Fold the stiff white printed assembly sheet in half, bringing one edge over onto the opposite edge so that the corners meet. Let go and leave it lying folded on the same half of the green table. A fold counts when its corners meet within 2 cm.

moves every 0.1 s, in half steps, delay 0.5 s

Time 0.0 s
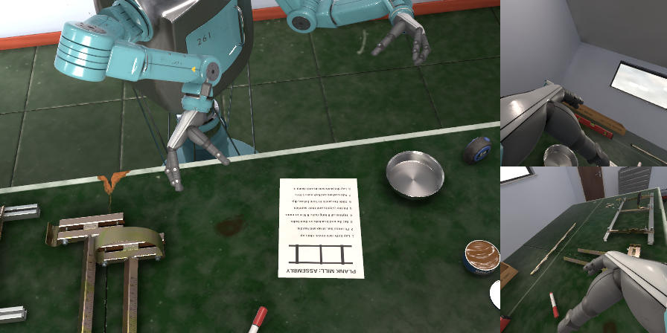C554 R457755427544557430410532470096t515488623i521606624m504606625e414678442 L576760516444522420427533560096t515512623i521394624m504394625e523786593

hold
Rt507504501i500503499m500501500
Rt537527501i501509496m500509499
Rt558557487i503525486m500522495
Rt551582467i505531479m500539482
Rt511589453i505530475m500536479
Rt486563463i503515485
Rm500509491
Rt487511495i500503496
Rt492505498
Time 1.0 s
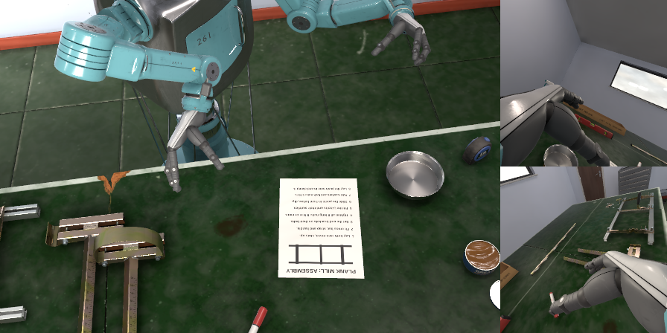C554 R457755427544557430410532470083t564524620i523621617m504622623e414678442 L576760516444522420427533560096t515512623i521394624m504394625e523786593

Lm500502500
Rt496502499 Li498500500m500519499
Li496500500m500544485
Li495500500m501555462
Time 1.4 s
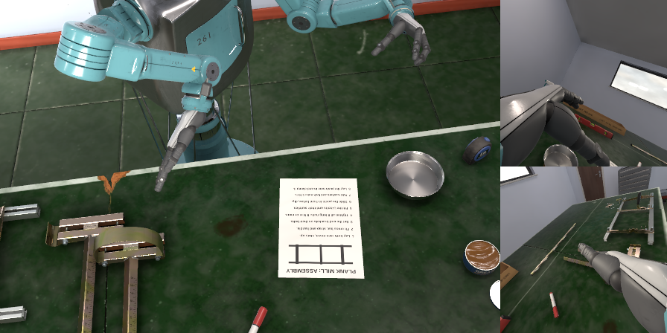C554 R457755427544557430410532470032t562600577i526640601m504652603e414678442 L576760516444522420427533560096t515512623i521394624m504394625e523786593

Lm502542456
Li498500500m502519468
Lm501505486
Lm500501493
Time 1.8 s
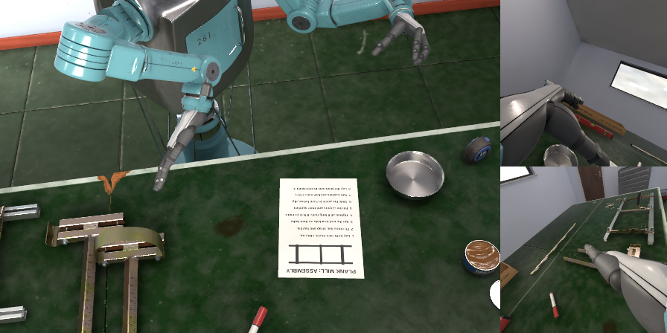C554 R457755427544557430410532470028t556603575i526640601m504653602e414678442 L576760516444522420427533560096t515512623i520394624m504406625e523786593

Lm500500495
Re503492505 Lm500500497
Re510478516
Re517470525
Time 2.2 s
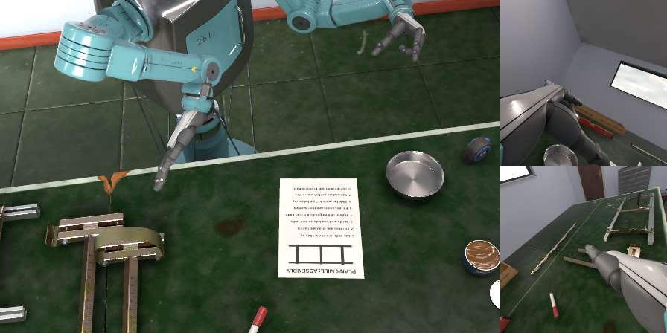C554 R457755427544557430410532470028t555604575i526640601m504653602e414678442 L576760516444522420427533560071t515512623i516396624m506456580e523786593

R494500493501506496500 L506508499502496501500t500495501i499505501
R483500475505520486500e460522481 L516524492507490502500t500489501i499511501
R474502463507530480500e436542467 L523538486509482504500t500488501i500512501
R471504460507532478500e438538475 L529546484511478503500t500487500i500513500
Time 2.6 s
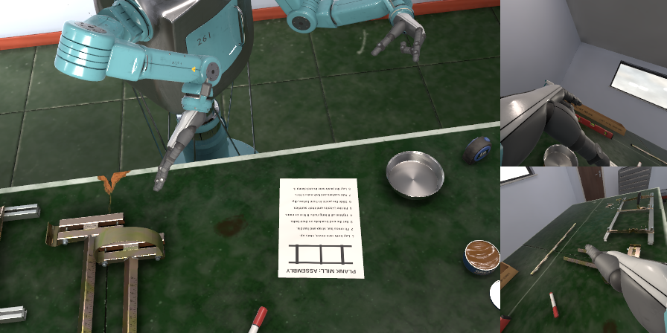C554 R457755427544557430410532470028t555604575i526640601m504653602e415676444 L576760516444522420427533560071t515512623i516395624m506457575e523786593

R473502466505530478500e445528485 L532550488513476503500t500488500i500513500
R471502468506530476500 L532552490513476503500t500487500i500513500
R471504468506532476500e450516498 L529550493513476501500t500494500i500505500e487506507
R471506468507532478500e457514501 L528550495514476498500t500484499i501514499m500500497e493504520
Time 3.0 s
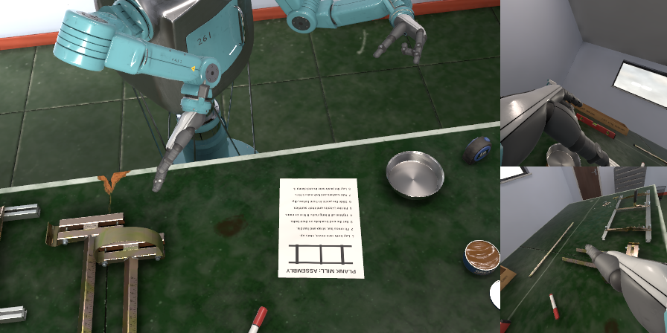C554 R455755424540556428410538479028t555604575i526640601m504653602e409678442 L578764515448523418424531557060t515505624i515403625m506457575e522786592

R474506472507530478500e454520499 L529548501515476496500t500497500i500502500m500500499
R473508474506530476500 L528546503515476496500t500498500i500503500
R470508473506530476500 L523544502513476495500t500503500i500496500m500500502
R473510474506530476500 L522542505514476492500m500500501e484508502
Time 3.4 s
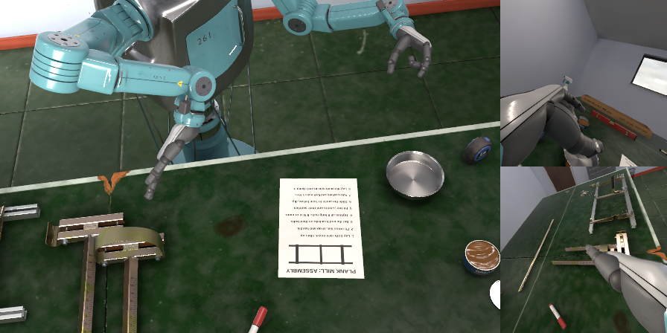C554 R448756416533553422416554501028t555604575i526640601m504653602e397683440 L585774512462530413414524546037t515490624i515419625m506457575e520788593

R476512477508530475500 L521540509514478490500i500498500e489506513
R476512479509530477500 L518536512513480488500e489504515
R476514479509530477500 L514534513515480488500e484506510
R479516481508530475500 L512532513515480486500e484506510
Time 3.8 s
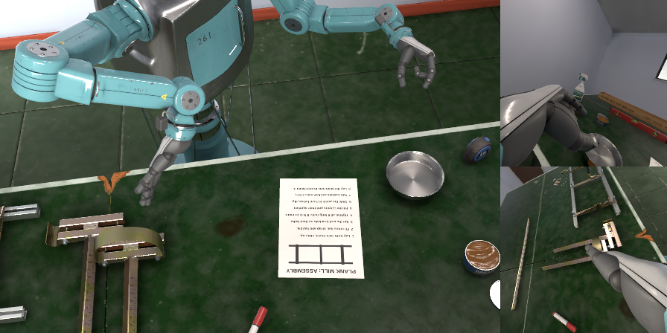C554 R442757410524552418429567522028t555604575i526640601m504653602e387689440 L592785512478540411408522533029t515484624i515424625m506457573e517789594

R479516483508530475500 L510528514514482484500e482508509
R481518484509530477500 L506524515514484482500e479508505
R484520486509530477500 L502520516513486480500e477508508
R486522485508528475500 L498518515511488479500e478506512
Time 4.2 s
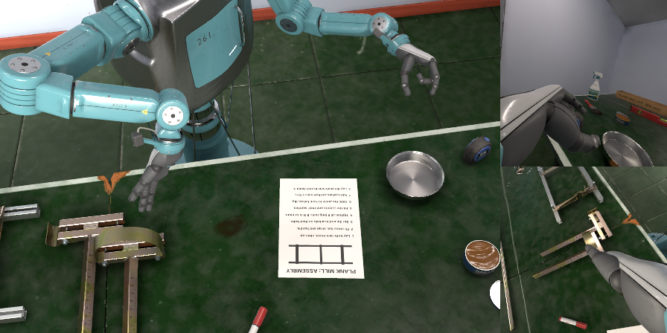C554 R436760405515554417449576540028t555604575i526640601m504653602e378697440 L596794514495550414406526520030t515485624i515422625m506457574e514790597

R487524489508528475500 L493514514511490479500e479506514
R489526490509528477500 L489512513510492477500e474508511
R492528492510528477500 L486508510510494475500e471508507
R494528493512530476500 L481508507510496475500e469506508
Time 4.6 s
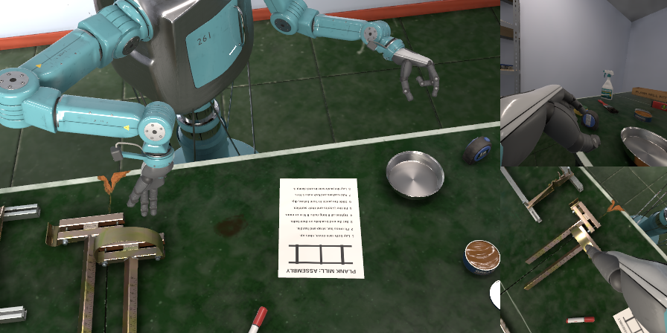C554 R432764401506558418474580554028t555604575i526640601m504653602e371707441 L599800517513558420407536512030t515485624i515421625m506457574e510792599

R499530494512530476500 L473506507508500475500e470506512
R501532496510528477500 L470506506508502473500e472504518
R505534497512528476500 L466506503506504474500
R508534500512528476500 L461506500506506474500
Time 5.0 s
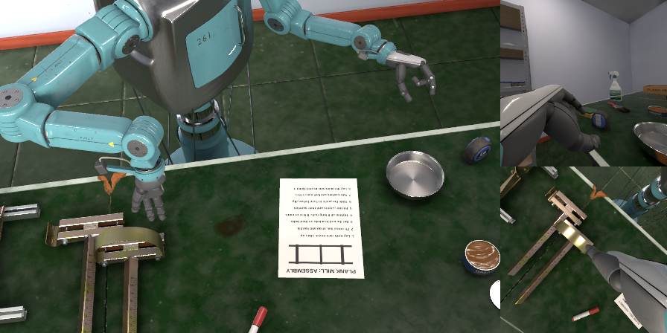C554 R429769399500562422500578562028t555604575i526640601m504653602e366721442 L598803521528561426414550509030t515485624i515421625m506457574e505794601

R513536501513528478500 L456508497504510474500
R515540502515528478500 L451508496502512475500
R520542505515528478500 L447510495502512477500
R525544508514526476500 L443512494502514477500
